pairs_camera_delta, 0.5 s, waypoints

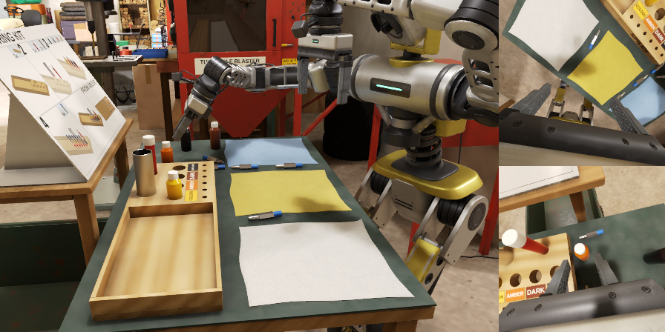R -201 -93 1140, -56 79 24, -12 -37 92, 46. L 152 -155 856, 1 93 37, -55 -31 77, 110. Base. Camera 453, -1 -93 -37

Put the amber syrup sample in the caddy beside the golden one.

R: position x=-39 y=+55 z=+17 rotation rx=+0.3 ry=-0.2 rz=+0.5 | base forward=+0 left=+0 turn_left=+0.0
